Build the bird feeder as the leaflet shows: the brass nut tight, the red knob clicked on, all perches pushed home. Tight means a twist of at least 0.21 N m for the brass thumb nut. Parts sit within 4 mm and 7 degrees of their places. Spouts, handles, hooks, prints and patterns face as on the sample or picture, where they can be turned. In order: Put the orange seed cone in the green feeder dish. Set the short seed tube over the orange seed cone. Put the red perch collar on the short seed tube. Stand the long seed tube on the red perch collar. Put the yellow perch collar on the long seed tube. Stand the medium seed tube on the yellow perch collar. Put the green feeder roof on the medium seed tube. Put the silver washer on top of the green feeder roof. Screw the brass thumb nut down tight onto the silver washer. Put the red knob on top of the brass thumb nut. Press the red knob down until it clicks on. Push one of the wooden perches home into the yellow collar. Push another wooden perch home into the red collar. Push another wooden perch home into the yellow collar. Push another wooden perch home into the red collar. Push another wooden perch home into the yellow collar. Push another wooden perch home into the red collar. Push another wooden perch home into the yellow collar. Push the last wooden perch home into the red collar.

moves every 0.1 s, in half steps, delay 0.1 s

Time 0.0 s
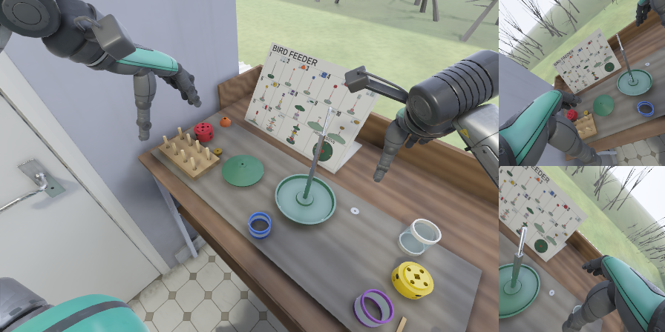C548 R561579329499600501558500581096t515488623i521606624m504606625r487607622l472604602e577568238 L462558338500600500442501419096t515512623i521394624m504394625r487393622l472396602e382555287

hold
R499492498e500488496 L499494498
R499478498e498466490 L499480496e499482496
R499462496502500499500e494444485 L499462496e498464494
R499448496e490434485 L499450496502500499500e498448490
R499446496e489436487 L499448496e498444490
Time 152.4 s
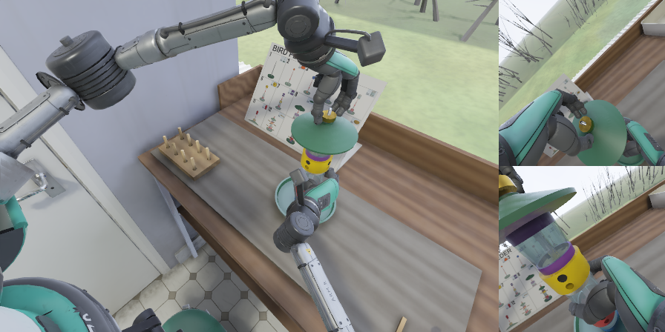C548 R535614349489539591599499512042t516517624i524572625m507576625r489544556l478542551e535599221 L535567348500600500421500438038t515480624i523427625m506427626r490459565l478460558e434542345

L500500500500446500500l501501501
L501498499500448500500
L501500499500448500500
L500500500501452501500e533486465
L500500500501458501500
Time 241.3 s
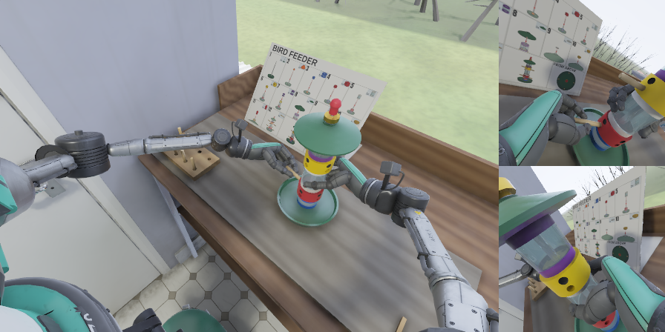C548 R534613347410539520522500598042t515516624i525570624m507575624r489544555l478542550e539566244 L525629364562542433429494430000t518460624i519439626m506457574r490460566l479461560e400594349

L507500499503512500500
L509500498503512500500
L506500495500508500500
L506498492500504500500t502496498
Lt504496499
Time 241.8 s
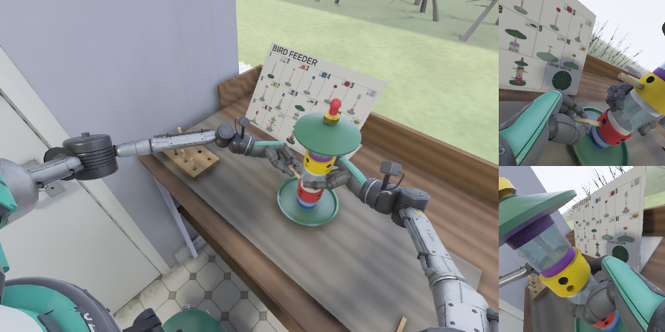C548 R534613348410539520522500598042t515516624i525570624m507574624r489544555l478542550e539566244 L526629364556542429423495436000t518459623i519437626m506457574r490460566l479461560e404595348

hold
Lt503497499
Lt501497499
Lt499497499
hold
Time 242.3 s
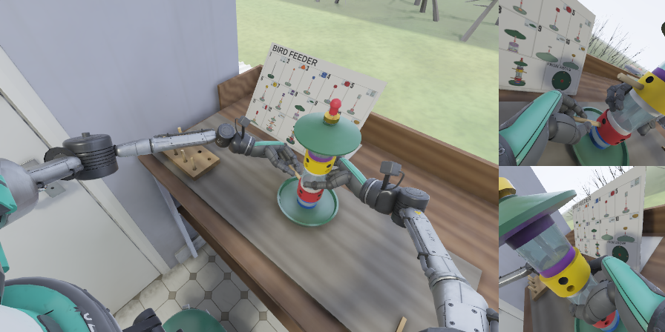C548 R534613348410539520522500598042t515516624i525570624m507574624r489544555l478542550e539566244 L526629364556542429423495436000t521458623i519437626m506457574r490460566l479461560e405595348

L503502492
R499500501 L505504487497498500500
R497502503 L508506482494498497500
R497502506 L512506478
R495502507 L515504475
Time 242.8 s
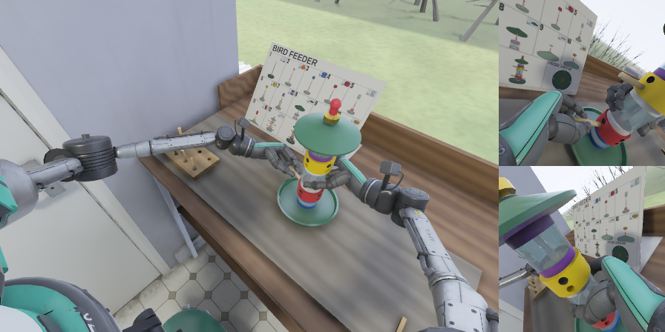C548 R534613348410539520522500598042t515515624i525570624m507574624r489544555l478542550e539566244 L526630363558540429424494435000t520458623i519437626m506456573r490460566l479461560e404596348

R495502507 L517504471
R494502508t502549482 L518504470t501497499
L517504471e507496502
L516504470i500502499m500500501
L519504467i500503499
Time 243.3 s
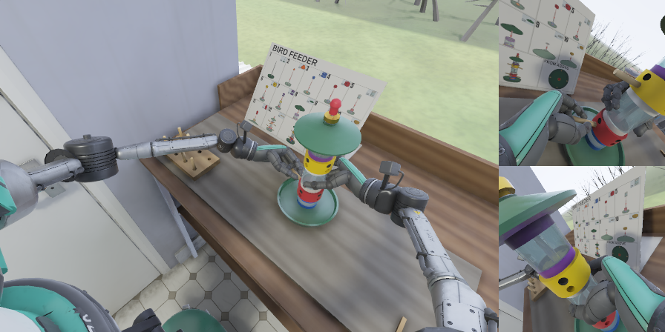C548 R534613348410539521522500597042t515515624i525569624m507573624r489544555l478542550e538567244 L528630361558540429424495435000t521459624i519438626m506456573r490460566l479461560e405596348

R494502508 L521504464
hold
Rt505550481i497482495m498482494
R492502510 L515506472
hold
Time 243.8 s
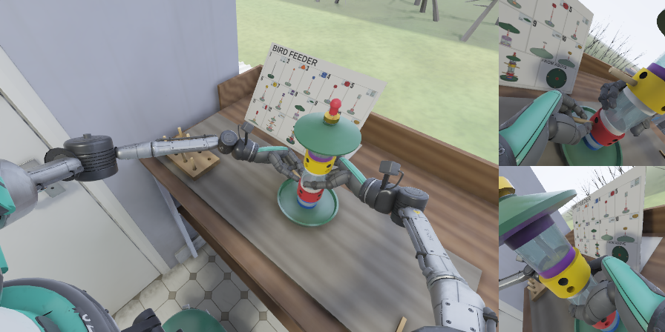C548 R534613348410539521522500597042t515514624i524569624m507573624r489544555l478542550e538567245 L529629359558540430425495435000t521460624i519438626m506456570r490460566l479461560e405595348

hold
L514504474
R492502510 L513504472
L514504471
hold
hold
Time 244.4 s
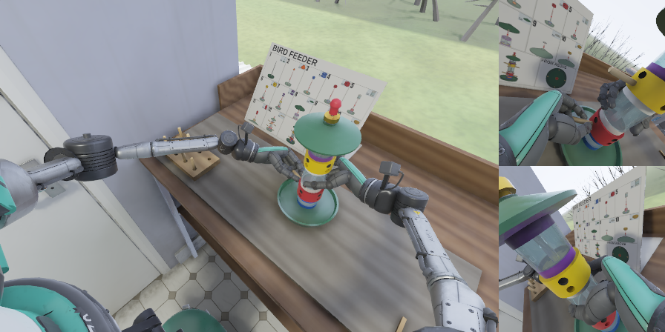C548 R534613348410539521522499597042t516514624i524568625m506573624r489544555l478542550e538567244 L529629359559540430425495434000t521459624i519438626m506456570r490460566l479461560e405595348

R491502511 L516504470
L517504468
hold
R491502511 Lt500496499m500500503
L517504468
Lt499495498
Li500503499
Rt503540489i498487496m500486496 L516504470t499497499i500502500m500500502
Rt501514498i499495499m500495499 L511504479t500499500i500501500m500500501
Rt500499500i500501500m500501500 L506502495t500501500i500499500m500500501
Ri500502500 L493500520t500501500i500498500
R493502507499500501500t500501500i500503500m500503500 L478498547503502500500t500502500i500497500
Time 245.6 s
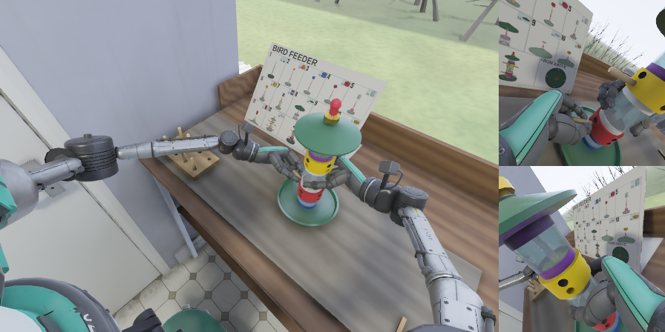C548 R533613349410539521522499597044t515510624i524568625m506572624r489544555l478542550e538567245 L529629359558540429424494435000t520460624i519438626m506454569r490460566l479461560e405595348

R500504500499504501500t500501500i500503500m500503500 L457494566511502503500t500502500i500497500
R510506493500512500500t500499500i500508501m500506501r500499501l500499501 L442492561521504505500t500503500i500497500
R523506481500522500500t499495500i500515501m500512501r501497503l500499503 L432486541532508509500t499506500i499499500m500501501e447464522
R534506472500532500500t499489500i500519500m500517501r500499505l501498506 L427486521542512510500t497506500i498501499m500501503e434456522
R531504469500542500500t499491500i500515500m500513501r500498507l501500505 L423482508549514512500t496505500i497502499m500501503
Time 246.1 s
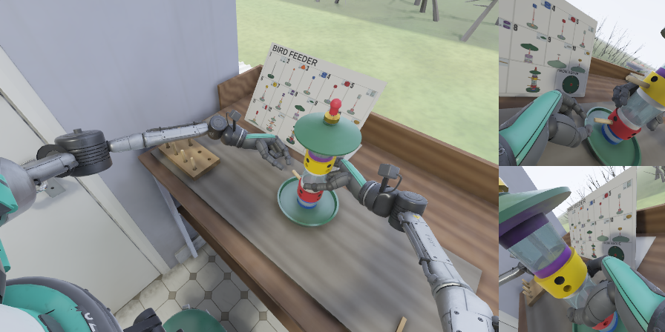C548 R535615348412538528530500595056t516507624i524577625m506579625r490542556l478541551e541566240 L517628372553552433422500438005t520465624i519434626m506455570r490460566l479461560e399592350

R521504470500546500500t500496501r500499506l501499502 L422484501550514514500m500501503
R507502478500548500500t500501500r500500503l500500502 L421484502550514514500t498502500i499500500
R494502487500550500500r500500502 L421486502550514514500t498501500i499500500
R485502489500550500500t500502500r500500502 L421486502550514514500
R485502489500548500500l500500502 L421486502549516512500
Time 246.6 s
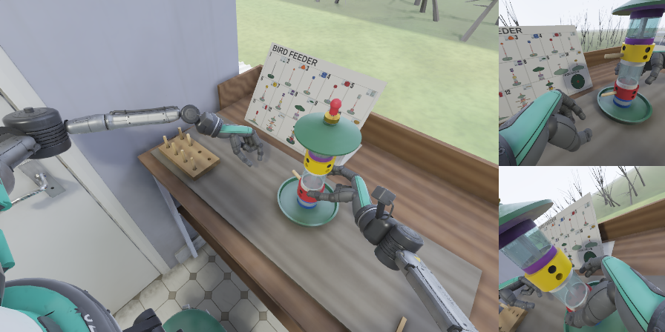C548 R540615343431538561566500575077t515500624i524592625m506592625r490541564l478540557e548567218 L496625374538583459414516452009t516470624i516436625m506456574r490460566l479461560e379579353

R488502490500550500500r500500502e471614448 L422488501549516512500
R491498490500552500500e465602470 L422488501550514514500
R490494492501552501500l501500501 L422488501550514514500
R487498495501550501500 L419490501550514514500
R484498501501550499500l501499501 L419492501550514514500
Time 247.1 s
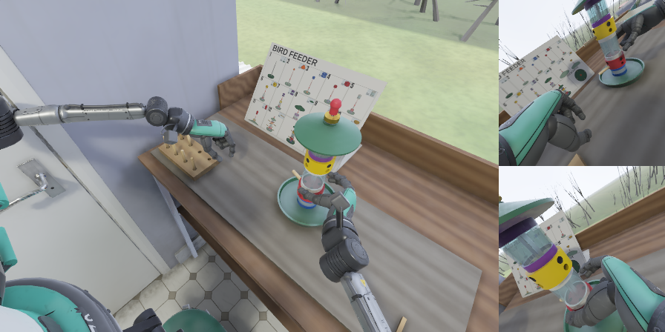C548 R539616341464539585592501539076t515501624i524592625m506592625r490541566l478540559e541592206 L475622376524597498407523473009t515470624i515436625m506456574r490460566l479461560e361569348

R483498502501552499500 L422494501549514512500
R481498503503552500500e463544555 L429502500545512511500
R483498505501550501500 L438512500539510510500
R487496515500546500500 L453528502528508510500
R490496525500540500500 L469542501517506506500
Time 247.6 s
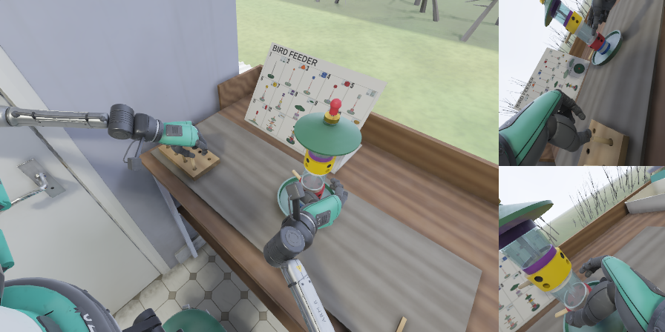C548 R537615340505539592600501494076t515501624i524592625m506592625r490541566l479539560e532605217 L455621378516592537402520493009t515470624i515436625m506456574r490460566l479461560e346559338

R494492532501532499500 L484544501508502503500
R498488534501524499500 L493540501
R503490527500514500500 L497528500500500500500
R503492519500508500500 L497516500
R502496509 L499506499
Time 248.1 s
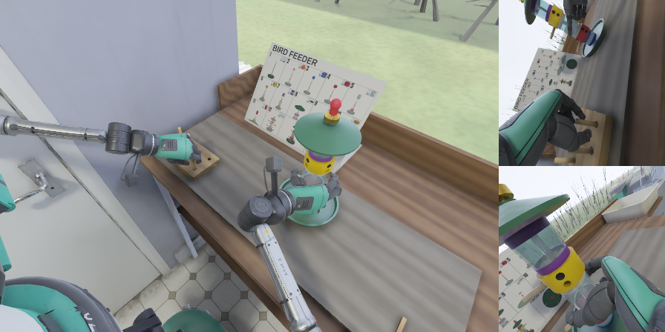C548 R537614347529539587595501468076t515501624i524592625m506592625r490541566l479539560e523609233 L450631378514589544402517497009t515470624i515436625m506456574r490460566l479461560e345560337

L500502497
hold
Rr500499500
Lt502499501i501501500
hold
Lt502498500
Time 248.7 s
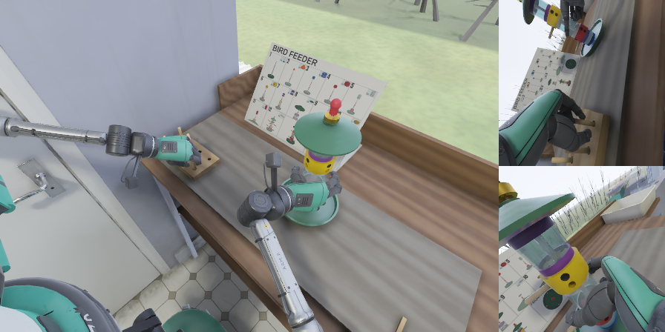C548 R537613347530539587594501467076t515501624i524592625m506592625r490540566l479539560e522609235 L450632378514589544402517497009t515470624i516436625m506456574r490460566l479461560e345560337

Lt501496500i501502500
Lt501496500
Lt501496500
Lt501495499i501502500
Lt501495499
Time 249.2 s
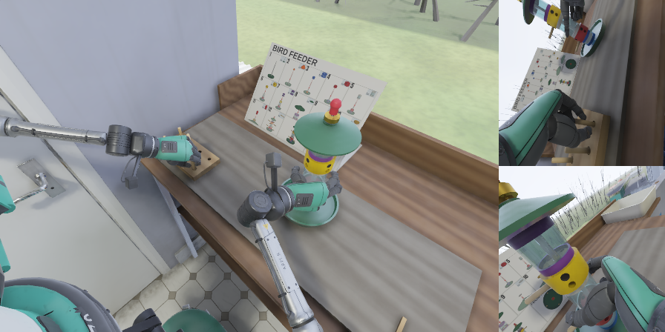C548 R537613347530539587594501467076t515501624i524592625m506592625r490540566l479539560e522609235 L450632378514589544402517497004t517466625i517438625m506456574r490460566l479461560e345560337

Lt501495499
Lt501496499i501502500
Lt501496499
Lt501496499i501502500
Lt501496499
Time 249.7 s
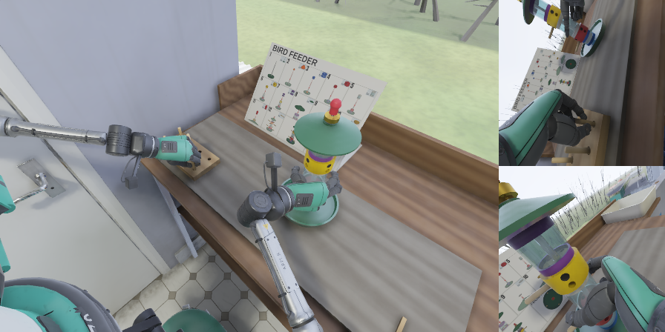C548 R537613347530539587594501467076t515501624i524592625m506592625r490540566l479539560e523609235 L450632378514589544402517497000t519461624i519439626m506456574r490460566l479461560e345560337

Rt500503500i500498500m500497500
Rt500505500i500495500m500495500 L500494500t501496499
L500488500
Rt500505500i500495500m500495500 L500480503
Rt500505500i500495500m500495500 L499474501
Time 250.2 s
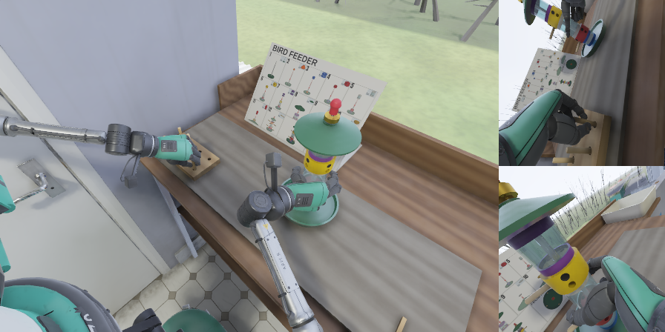C548 R537613347530539587594501467068t515505624i524588625m506588625r490540566l479539560e523609235 L450631378514589544402517497000t519459624i519438626m506456574r490460566l479461560e345559337

Ri500495500m500495500 L500468500
Rt500504500i500495500m500495500 L503464500
Rt500504500i500495500m500495500 L508462500494500500500
Rt500504500i500495500m500495500 L514460501490498498500
Rt500504500i500495500m500498500 L521464502486496497500
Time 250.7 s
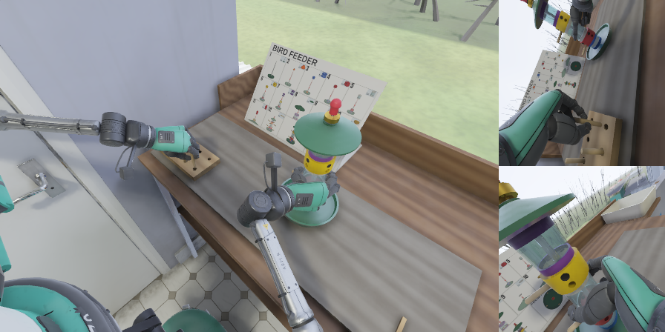C548 R537613347530539587594501467055t515511624i524581625m506581626r490540566l479539560e522609235 L451623378514589542402517496000t519459624i519438626m506456574r490460566l479461560e343557336

Rt500504500i500495500m500500499 L532468503480496496500
Rt500499500i500498500 L545474502471494494500
Rt501517498i499492499m500490498r500501499l500500499 L557478503464492493500
Rt503535491i498483496m500481495r500500497l500500497 L562480503462490491500
R500498503t505548482i497475493m499475492l501500497 L564482502459490491500
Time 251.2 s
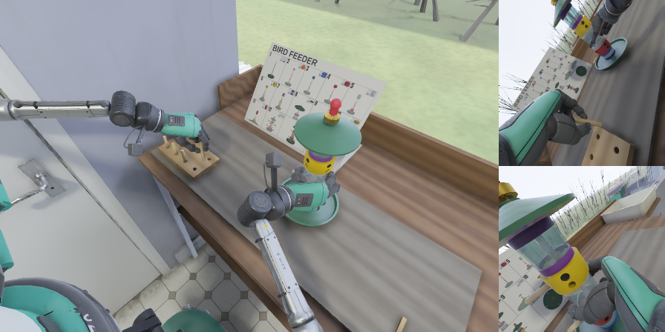C548 R537613347530539587594501467049t515514624i524577626m506580625r490540566l479539560e522609235 L461615377517596523403520487000t519459624i519438626m506456574r490460566l479461560e349562341

R499496501500496500500r500500497 L562482503459490491500
R500494500500490500500t505547481i498475493m499473491r500500497l501501497e515492487 L562482503459492491500e557520532
R501492499500480500500e527490473 L564482502459492491500
R501490499501470501500r500500497e533488459 L564482502459490491500
R501490499503458500500m500474492r500501497l500500498e537484445 L562486500459490491500
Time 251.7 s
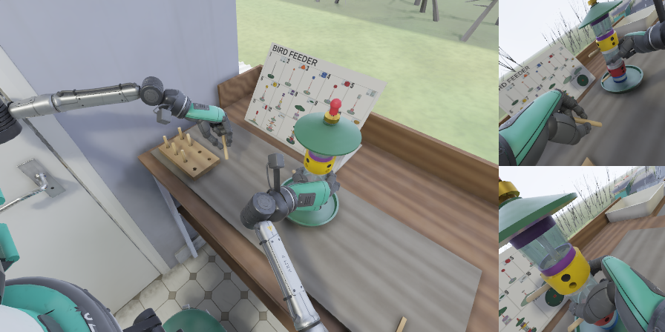C548 R537613348524539589597500474044t515517624i524574625m505578625r490540561l479540555e525607232 L478611377524596488406520472000t519459624i519438626m506456574r490460566l479461560e364568350

R500490497501452499500e541474438 L564484502459490491500
R500490497500448500500e541468438 L562484500459490491500
R500490497501446501500t505548481i497477494r500501498l500501498e541462444 L562486500459490491500
R503490497503446500500e539456451 L562486500459490491500
R503492497501446499500e537448463 L562486500459490491500
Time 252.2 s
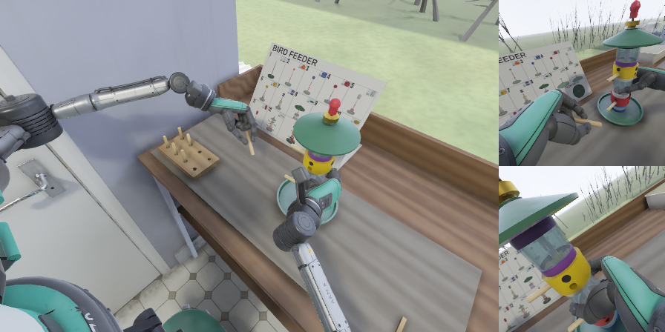C548 R536613348486539591599501515044t514517624i524573625m506577625r490541558l479540553e535601218 L495607376534583455411514457000t519459624i519438626m506456574r490460566l479461560e380574355

R501492499500446500500r499501499l500501499e538436476 L561486499461490493500
R500492500500448500500e539422492 L561488499462490491500
R501492499501454501500 L551490497468492491500
R501492499501460501500 L540492496473492495500
R501492501500464500500 L534492496478494496500
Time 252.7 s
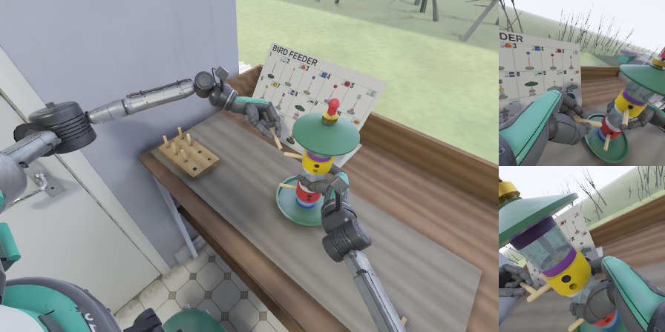C548 R534612348447539576582500557043t514517624i523574625m506577625r490543556l478542551e544585214 L512603375544560433415503447000t519459624i519438626m506456574r490460566l479461560e395579355

R503492503500466500500 L533492492479494495500
R507492502500466500500 L532494490482494495500
R507492499500462500500e490418566 L529496490483496496500
R503492500500456500500 L525494486486496497500
R500492503500452500500 L521496481490498498500
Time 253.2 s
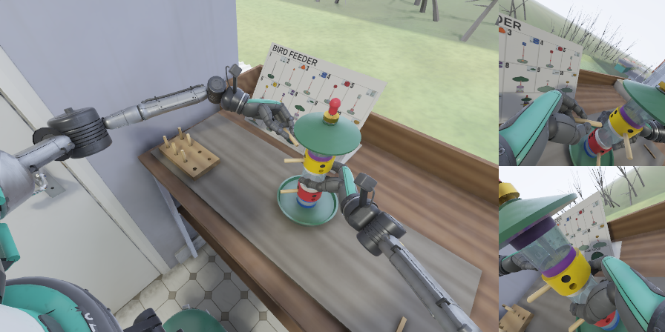C548 R534613348426538556560500580043t514517624i523574625m506577625r490543556l478542551e546560227 L521601373549545425418496443000t519459624i519438626m506456574r490460566l479461560e403582354

R499496501499454499500e474508567 L512496484496498498500
R496500501500462500500 L505498487
R494502500500474500500
R493502498500484500500 L499498496
hold
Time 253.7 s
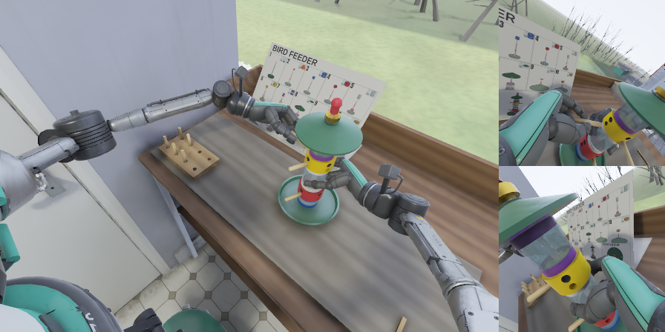C548 R534613347412538527530500596043t514517624i523574625m506577625r490543556l478542551e540561242 L525600370551541424419494442000t519459624i519438626m506456574r490460566l479461560e405583353

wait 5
L499498499
hold
hold
L502498496500502500500
L505498493
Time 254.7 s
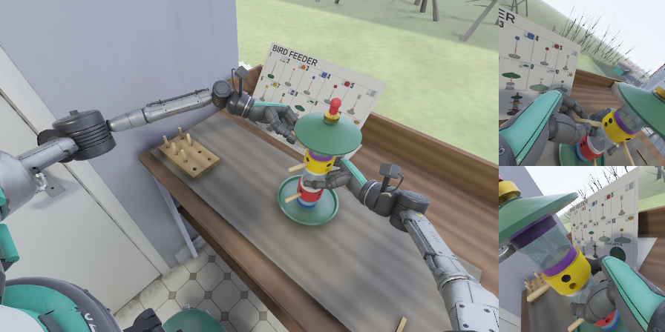C548 R534613347411539525527499596043t515517624i523574625m506577625r490543556l478542551e540561243 L525600369551541424419494442000t519459624i519438626m506456574r490460566l479461560e405583353

L510496491500504500500
L510496488500504500500
L511496485500504500500
L508498482
L506498486
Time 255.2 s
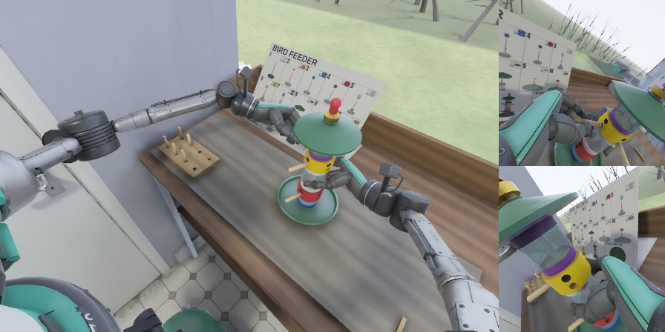C548 R534613347411539525527499596043t515517624i523574625m506577625r490543556l478542551e540561243 L527600366548541422417494445000t519459624i519438626m506456574r490460566l479461560e408583353

L502498490
Lt501497499
L502500493t502497499
R497502500
hold
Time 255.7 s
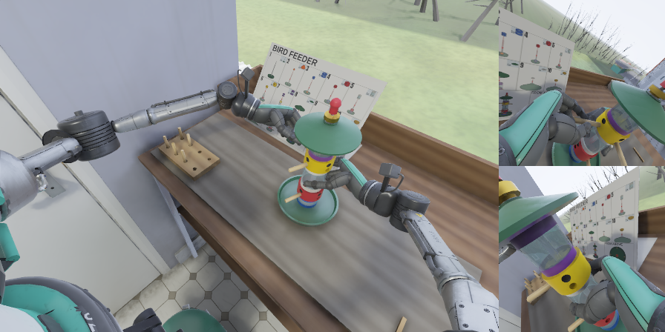C548 R534613347411539525527499596043t515517624i523573625m506577625r490543556l478542551e540561243 L528600365548541423417494445000t520459624i519438626m506456573r490460566l479461560e408583353

hold
R494502505499498501500 L508502488499502499500t501498499
R492504510 L511504482494502497500
R491504514 L512504478
R489504515i499479494m499478493 L513504472t500497499
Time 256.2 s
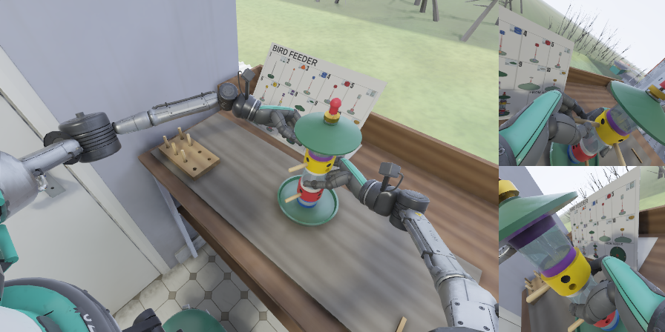C548 R534613348411539524526500597043t515516624i523572625m506575625r490543556l478542551e539562244 L528600364549538422417494445000t521460623i519438626m506456572r490460566l479461560e408584353

R489504515i498479493m499478492 L514504471t499497499i500501500
R488504516 L515506472e506496500
L515506472t499497499
L513504472m500500502
L513504472i501502500
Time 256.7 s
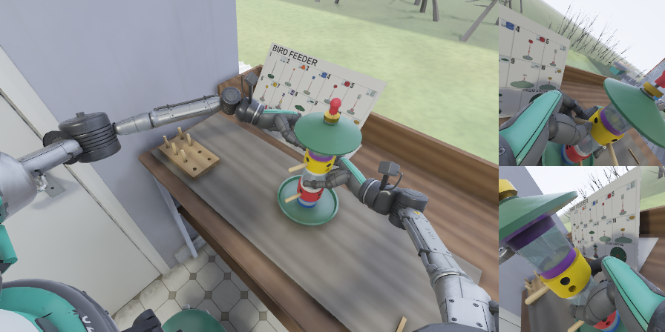C548 R534613348411539524526500597043t515513624i523569624m506573624r490543556l478542551e538563245 L530600360549538422417494445000t520460624i519439626m506456571r490460566l479461560e409583352

R487504515 L516504470
L516504470
hold
Lt500497499m500500503
hold
L511506474m500500502
R487504512 L506504483t500499500m500500502
R490504509 L499504496t500501500i500499500
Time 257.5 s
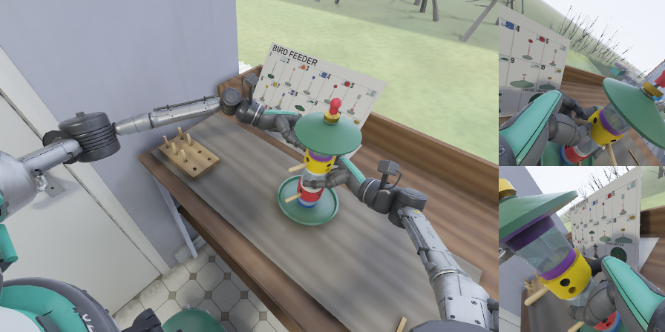C548 R534613349411539524526500597042t515512624i522568624m506571624r490543556l478542551e538563245 L531600360550538422417494444000t520461624i520440626m506454568r490460566l479461560e408584353

R491504505 L483502520501504501500i500498500
R493504501 L465502548504504502500t500502500i500498500m500501501
R496504496 L444504570511502503500t500503500i500498500
R499504493 L432508568521502505500t499506500i499497499m500500501
R500504492t505549482i498479494m500479492 L424514553534504510500t497506500i498499499m500501502e447476513
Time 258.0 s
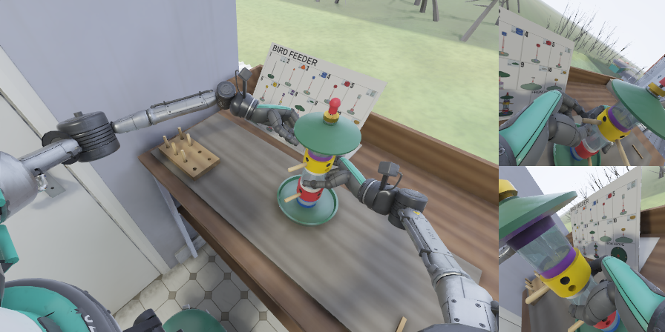C548 R533613348411538524526499597042t515514624i523570624m506573624r490543556l478542551e539562244 L524601368547542422416495446003t520463624i520435627m506455570r490460566l479461560e406583353

R500504492 L422518536543506512500t496505500i497499499m500501503e436472513
R499502493 L419522527548506514500t496503501i497501500m500501503e429474508
L417524522549506512500i497501500e428478504
Ri498477493m499477491r500500499 L416526520549506512500e426476499
L414526516550506514500t499501500m500500501
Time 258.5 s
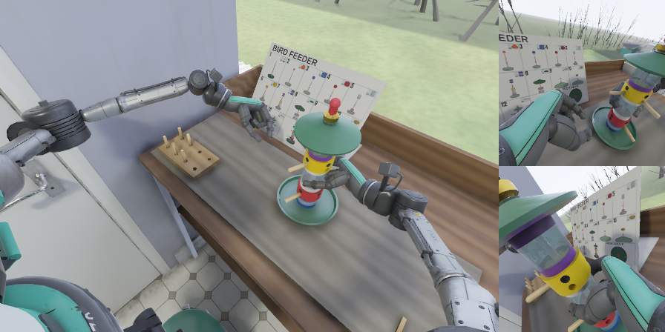C548 R533613348411538524526499597042t516516624i523571625m507575625r489543557l478542551e539562244 L503607379538572442414506450009t516470624i516435626m506456573r490460566l479461560e389577355

L414524513549506515500
L413526512549506515500
L413524509550508514500
L411524506552508515500
L408520503552506515500
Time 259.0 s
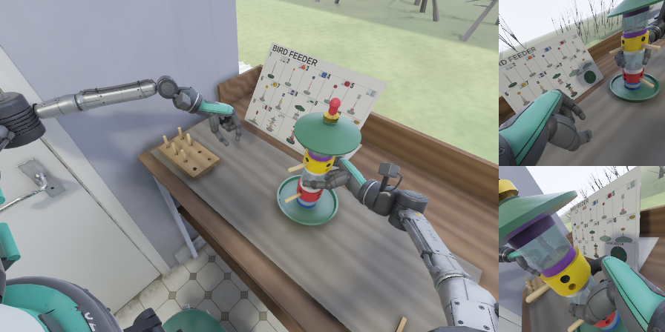C548 R533613348411538524526499597042t516516624i523571625m507575625r490544556l478542551e539562243 L480615385525595479410515460010t515471625i515435626m506456574r490460566l479461560e369571352

L408516500550506514500
L407514496549506515500
L407512496549506515500
R500502494 L414514495545506513500
L425520492539506510500
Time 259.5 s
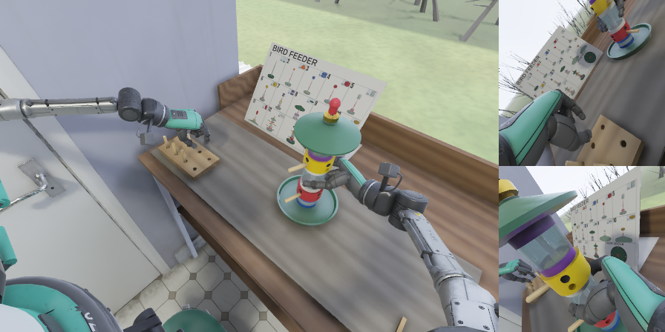C548 R533613348411538524526499597042t516516624i523571625m507575625r490544556l478542551e539562243 L455619387512596524406518473010t515471625i515435626m506456574r490460566l479461560e349561341

L447532492529504508500
L465542494518502505500
L482544498
L490540498
L496526498501500501500
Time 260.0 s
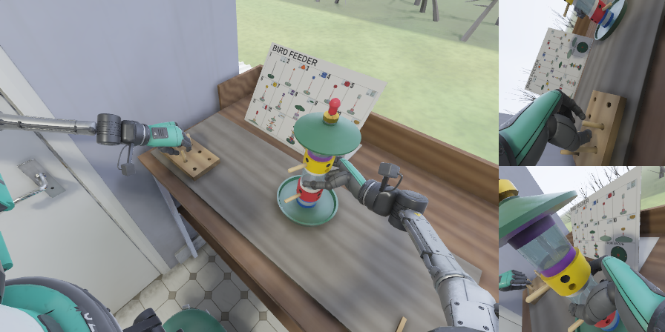C548 R533613348411538524526499597042t516516624i523571625m507575625r490544556l478542551e539562243 L441628387507589545404518480010t515471625i515435626m506456574r490460566l479461560e342556334

L499514499
L500506497
hold
hold
Lt502498501i501502500
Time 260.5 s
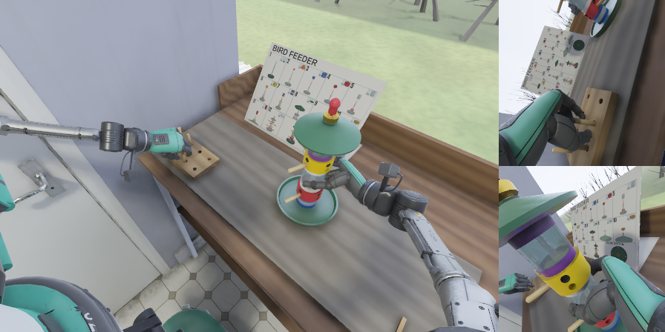C548 R533613348411538524526500597042t516516624i523571625m507575625r490544556l478542551e539562243 L441632387506589545404517480010t515471625i515435626m506456574r490460566l479461560e342558335

Lt502497500
Lt502496500i501502500
Lt501495499i501503499
Lt501495499
Lt501495499i501503499
Lt501496499
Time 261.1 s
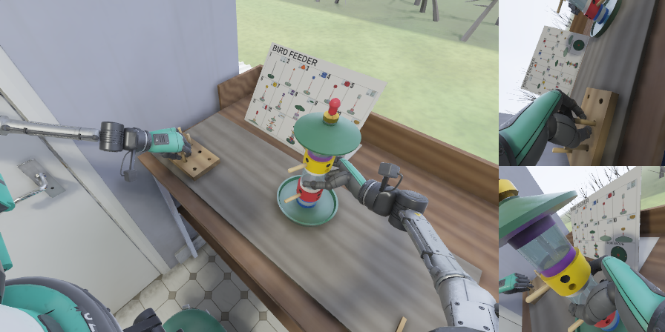C548 R533613348411538524526500597042t516516624i523571625m507575625r490544556l478542551e539562243 L441632387506589545404517480002t517465624i517439625m506456574r490460566l479461560e342558335

Lt501496500
Li501502500
hold
Rt504547483i498477492m498476490 Lt501496499
Lt501494499
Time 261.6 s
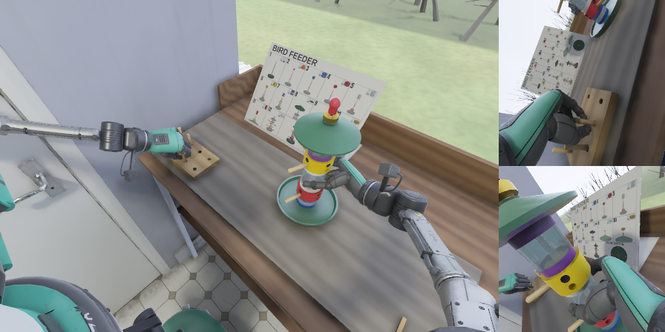C548 R533613348411538524526500597042t516516624i523571625m507575625r490544556l478542551e539562243 L441632387506589545404517480000t518462624i518439625m506456574r490460566l479461560e342558335

L499498499
L499492499
L501486499t501496499
L501474499
L499464499
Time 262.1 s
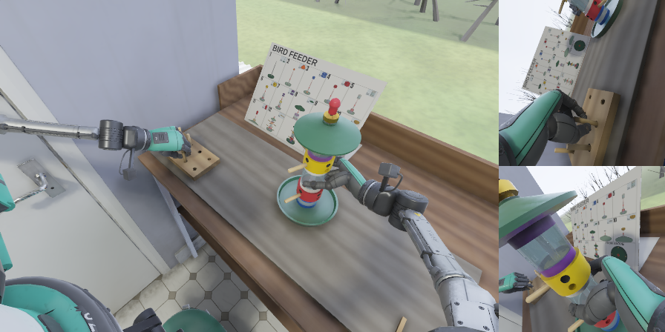C548 R533613348411538524526499597042t516516624i524571625m506575625r490544556l478542551e539562243 L441630387506589545404517480000t518460624i518438626m506456574r490460566l479461560e342557334

L501454499499500499500
L506452497496500498500
L520460495489498497500
L536472495480496493500
L557486494468492489500
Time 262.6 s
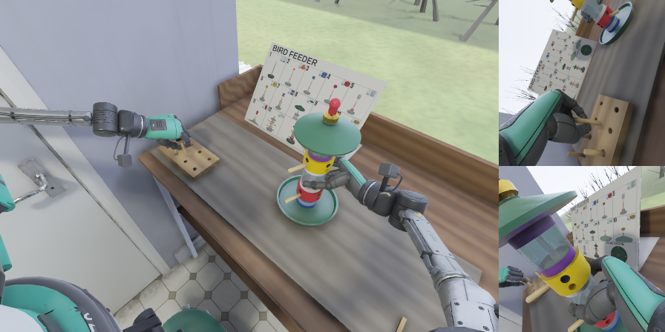C548 R533613347411538524526499597042t516516624i524571625m506575625r490544556l478542551e539562243 L444620386508591540404518478000t519460624i518438626m506456574r490460566l479461560e341555333

L573498491460492485500
L584506488454492482500
L586508487453490481500
L586510487451488482500
L584510488453490484500e563536537
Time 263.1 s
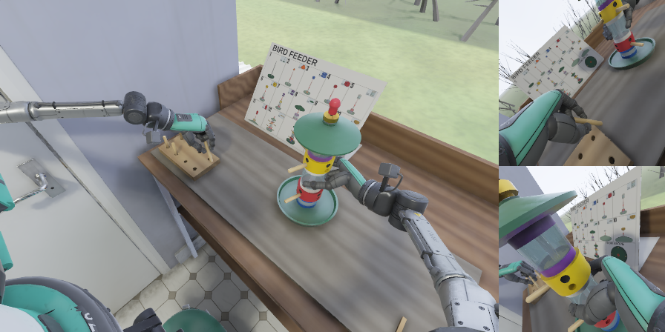C548 R533613347411538524526499597042t516516624i524571625m506575625r490544556l478542551e539562243 L464621382520598504409520463000t519460624i518438626m506456574r490460566l479461560e352564343

L584512488454490482500e565532533
L585512490453490481500
L586514487451490482500
L586514487451488482500
L584514485454488482500
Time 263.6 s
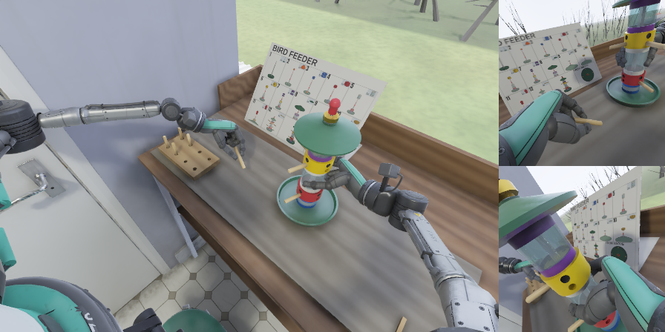C548 R533613347411538524526499597042t516516624i524571625m506575625r490544556l478542551e539562243 L488624378537586464416514447000t519460624i518438626m506456574r490460566l479461560e370575351

L584514485454488482500
L586516487453490481500
L584518485454490482500
L579516482457490485500
L573512479462490486500
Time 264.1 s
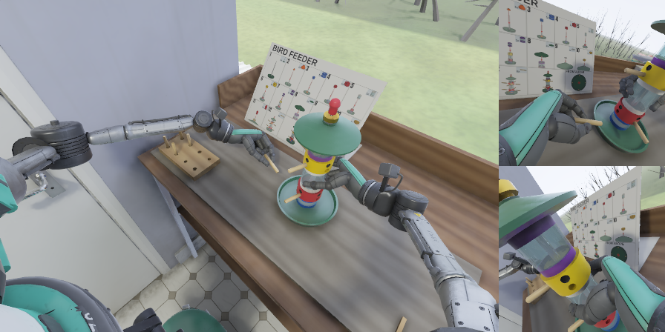C548 R533613347411538524526499597042t516515624i524571625m506575625r490544556l478542551e539562243 L511628373553557437423501436000t519460624i518438626m506456574r490460566l479461560e390588352

L561510474471492489500
L544506474482494492500e534516490
L525502477492496497500
L512500484
L505500490500500500500
